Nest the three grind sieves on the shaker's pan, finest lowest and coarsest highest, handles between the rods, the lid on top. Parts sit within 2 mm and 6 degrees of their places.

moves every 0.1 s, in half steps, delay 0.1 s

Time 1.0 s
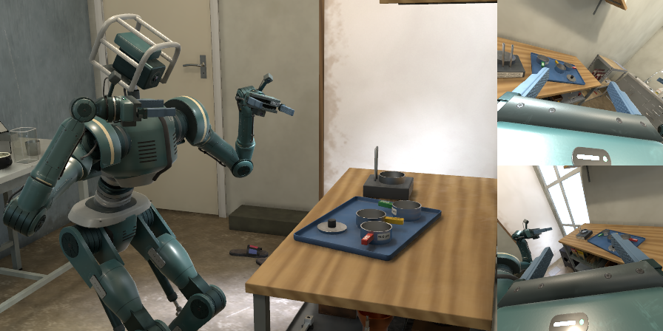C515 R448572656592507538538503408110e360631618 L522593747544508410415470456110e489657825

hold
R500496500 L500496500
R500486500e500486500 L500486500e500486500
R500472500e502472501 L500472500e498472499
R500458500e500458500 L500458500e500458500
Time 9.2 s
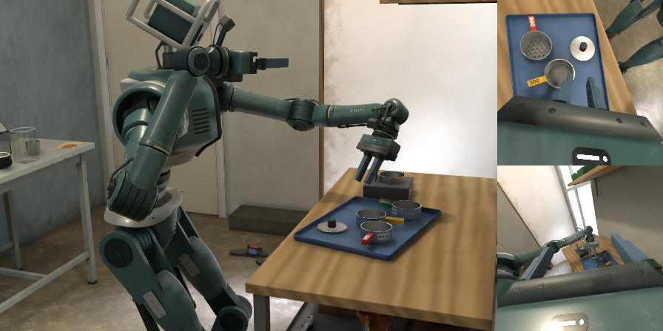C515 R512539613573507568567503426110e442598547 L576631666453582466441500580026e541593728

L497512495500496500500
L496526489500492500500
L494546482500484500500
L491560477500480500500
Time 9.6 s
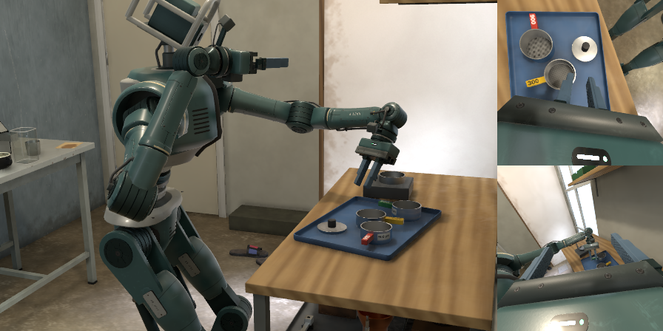C515 R512539613573507568567503426110e442598547 L575636664456582463436500577026e540597729

L490560481500484500500
L493550486500488500500
L495542490
L495538493
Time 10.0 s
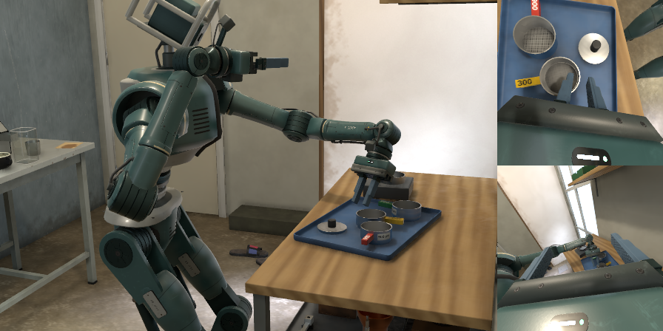C515 R512539613573507568567503426110e442598547 L573647660459582459429500570026e538603730

L497534495
L497536497500500500474
L497538497
L500538497
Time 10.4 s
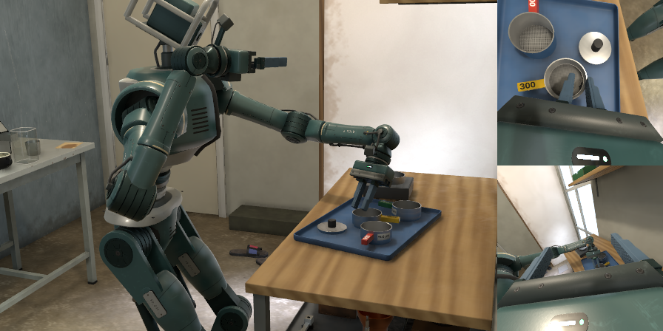C515 R511539613573507568568503426110e442598547 L572649660458581458429500571008e537603729

hold
hold
hold
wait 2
L504504498500500500500
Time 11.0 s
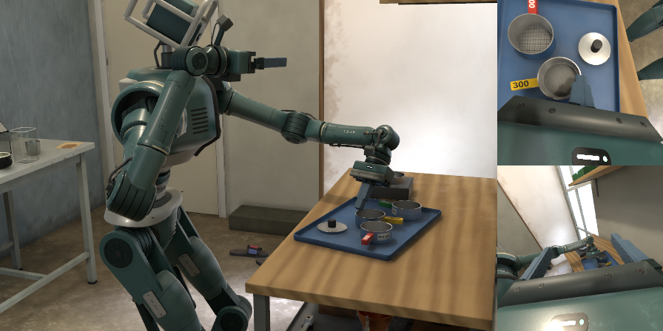C515 R511539613573507568567503426110e442598547 L572649660458581458430500571000e537604729

hold
hold
hold
hold
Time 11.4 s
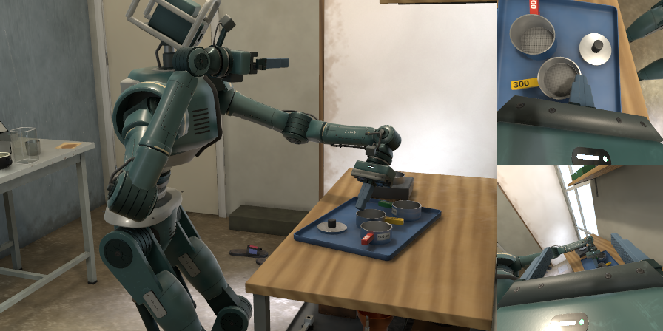C515 R512539613573507567567503426110e442598547 L573648660458580458430500571000e537604729

hold
L500500500500500500500
hold
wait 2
L500502500500500500526
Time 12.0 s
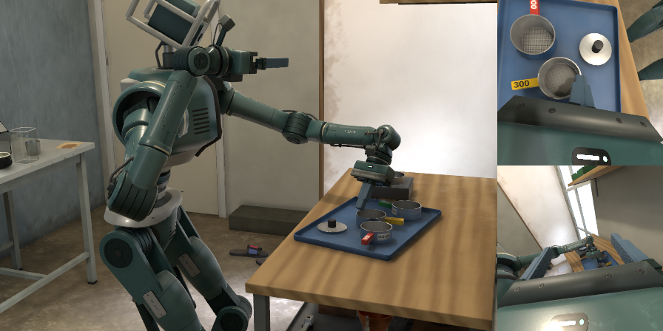C515 R512539613573507568567503426110e442598547 L573648660458580458430501571000e537604729

hold
hold
hold
hold
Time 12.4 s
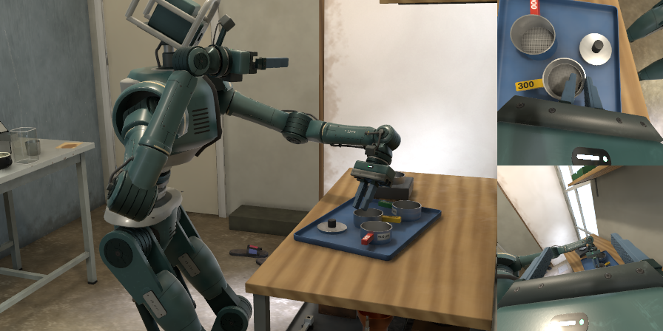C515 R512539613573507568567503426110e442598547 L573648660458580458430501571026e537604729

hold
hold
L502508501501498498500
L502518504505498497500
L505510510507498498500
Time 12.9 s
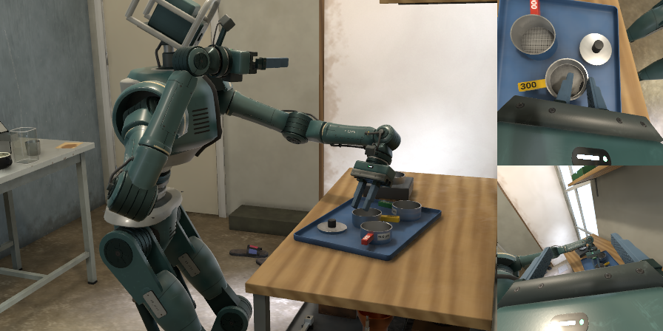C515 R512539613573507568567503426110e442598547 L573649660459581458429501570026e537603729

L511496515504498498500
L514486514501498498500
L511480512
L506484505
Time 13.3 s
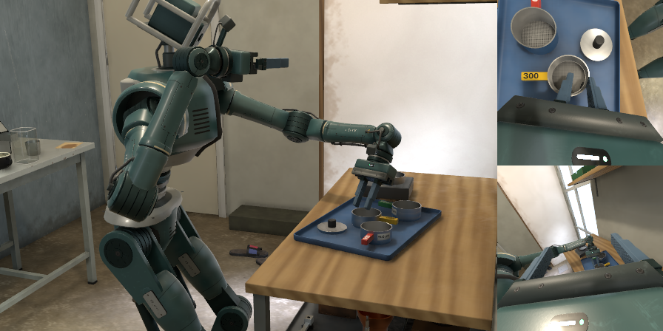C515 R512539613573507568567503426110e442598547 L575647662460582459428499570026e538602731

hold
hold
L500498500
hold
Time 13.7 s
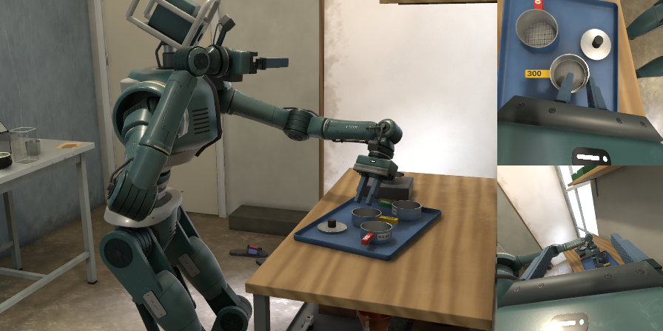C515 R512539613573507568567503426110e442598547 L576646663460582459428500570026e538601731

L500500500
L499498502
L494490508500498500500
L488482514500496500500
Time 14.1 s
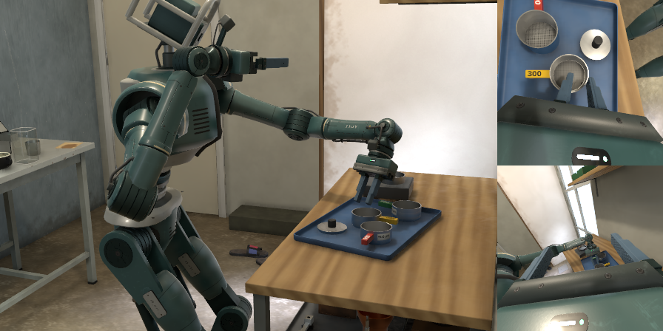C515 R512539613573507568567503426110e442598547 L575644663460582459428500569026e538601732

L486478517
L487480512500498500500
L492488506
hold
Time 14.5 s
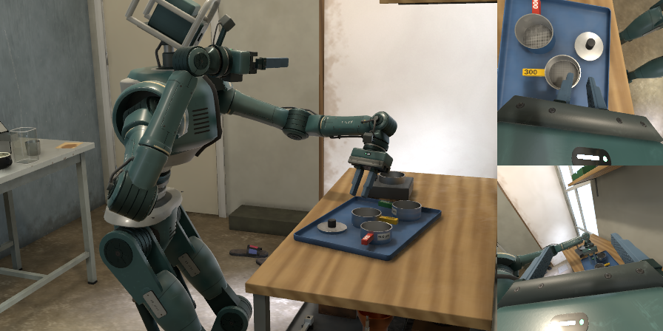C515 R512539613573507568567503426110e442598547 L573641666461582458427500568026e538602738

hold
L498510496
L494520492
L491532489
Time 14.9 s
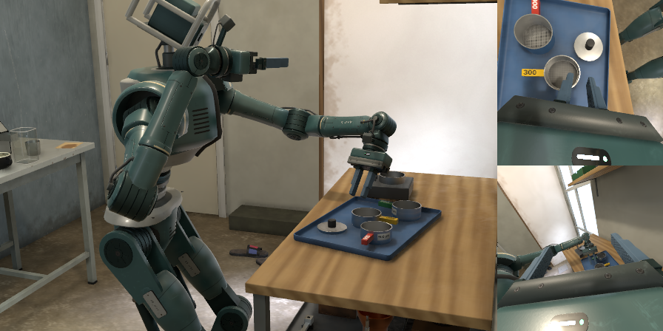C515 R512539613573507568567503426110e442598547 L572643665461582458427500568026e537603737

L491538489
L492538491
L492534494
L497528495
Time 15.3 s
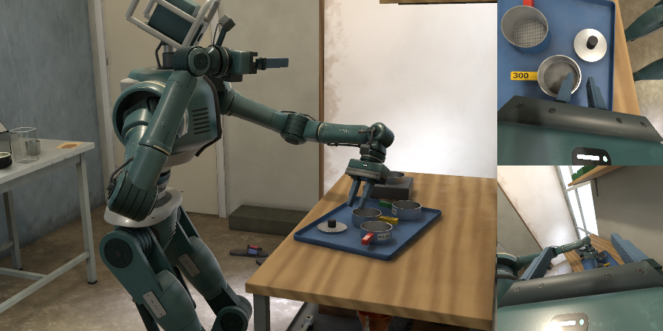C515 R512539613573507568567503426110e442598547 L570650663461582458427500568026e536606736

L498524496
L497514497
hold
hold
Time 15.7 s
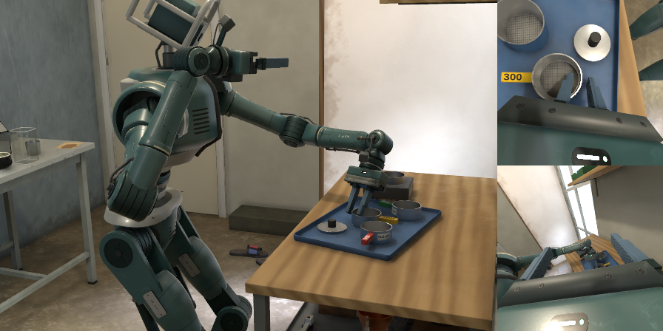C515 R512539613573507567567503426110e442598547 L570653662461582458427500568026e535608736

L502500501500498500474
hold
hold
hold
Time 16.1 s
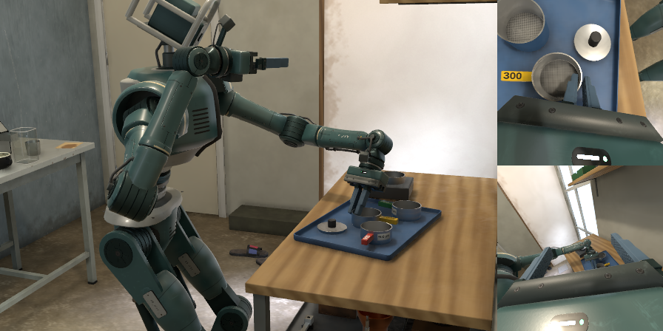C515 R512539613573507567567503426110e442598547 L570653663461582458426500568005e535608736

hold
hold
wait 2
L500484500
L500464500
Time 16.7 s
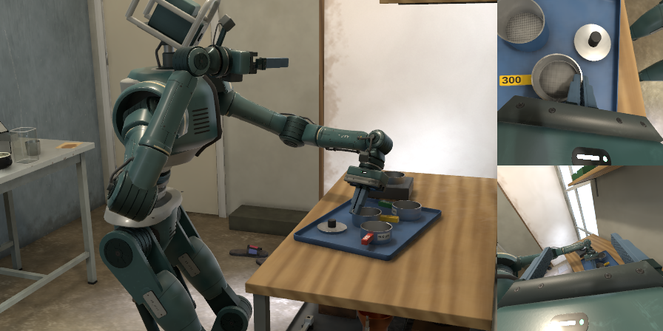C515 R512539613573507568567503426110e442598547 L570651663461582458426500567004e536607736

L500434500498498499500
L502416501500494500500
L508418506500482500500
L511434509499470502500
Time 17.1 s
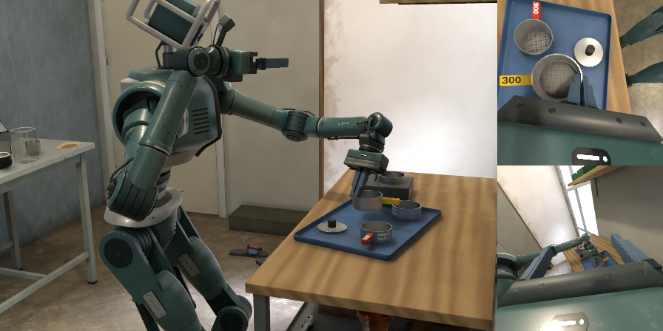C515 R512539613573507568567503426110e442598547 L571637663464582456422500563004e537602740

L515456510499464502500
L518472510500462500500
L518482510500462500500
L518484513498462499500e490510531
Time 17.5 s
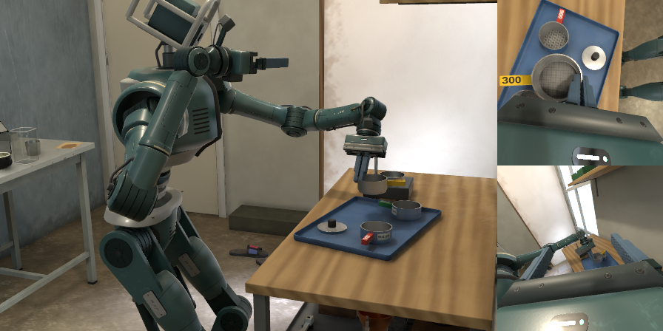C515 R512539613573507568567503426110e442598547 L574630665478582448408500539004e537602747

L518484513498462499500
L518482513499462502500
L518482513499462502500
L518482513500462500500
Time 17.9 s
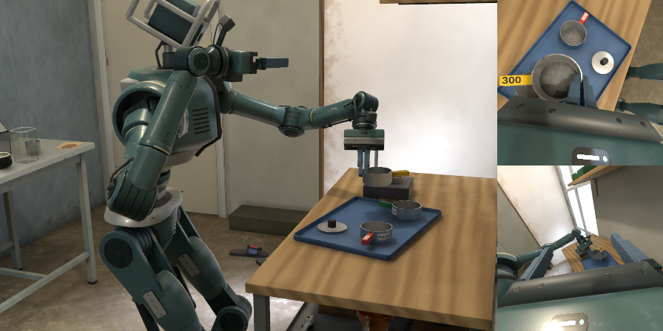C515 R512539613573507568567503426110e442598547 L578626668495582443400500508004e534603753

L517482514500462500500
L517482514500462500500
L517484514500462500500
L518484515500462500500
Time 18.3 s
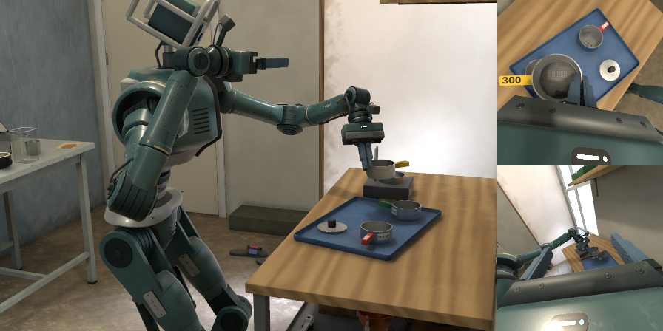C515 R512539613573507568567503426110e442598547 L582623671509582443401500484004e533602758

L518482515500462500500
L517482514500462500500
L517482514500462500500
L516484516500462500500
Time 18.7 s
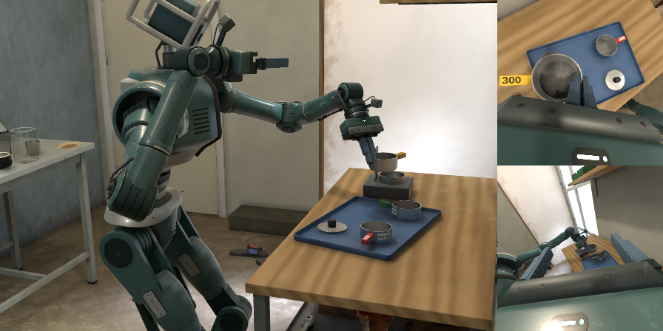C515 R512539613573507568567503426110e442598547 L586618674527582449411500454004e533601760

L517482517500460500500
L517482517500460500500
L517482517500462500500
L517484517500462500500
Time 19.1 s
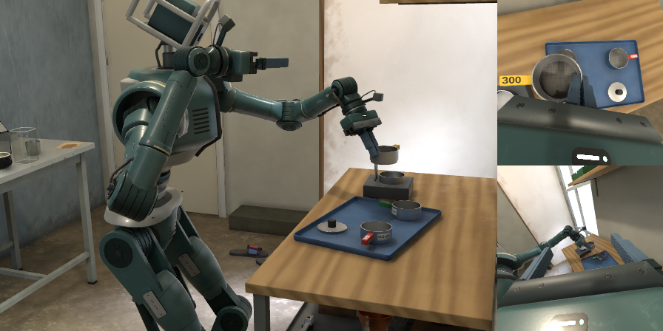C515 R512539613573507568567503426110e442598547 L589615677538582457426500433004e533599761

L516484519500462500500
L514486517500462500500
L514488517500462500500
L514490517500462500500
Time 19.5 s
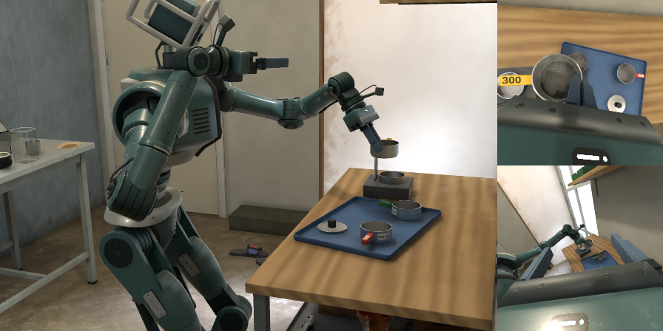C515 R512539613573507568567503426110e442598547 L593612682550582471450500413004e534598759

L514492520500462500500e506502484
L514494520500462500500
L513498519500462500500
L513500519500460500500
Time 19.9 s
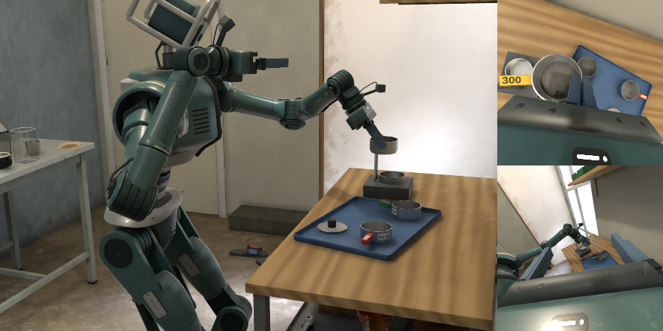C515 R512539613573507567567503426110e442598547 L595611685555582484473500404004e536598755

L513500519500460500500
L513500519500462500500e510486482
L513500519500462500500e512470492
L511500517500462500500e512460495
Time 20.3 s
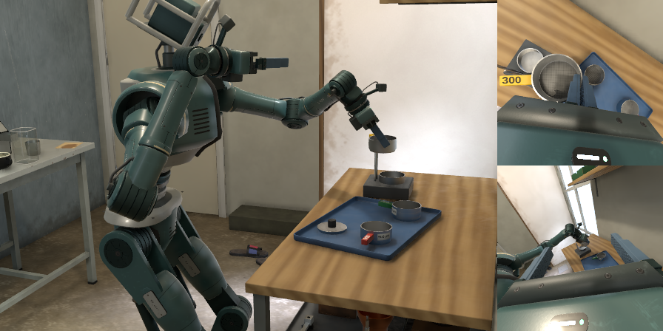C515 R512539613573507567567503426110e442598547 L598611689558582501502500400004e538595752

L510500519500462500500e512456495
L510500519500462500500e511458493
L510502519499462502500e512458486
L510500516499462502500e510458485
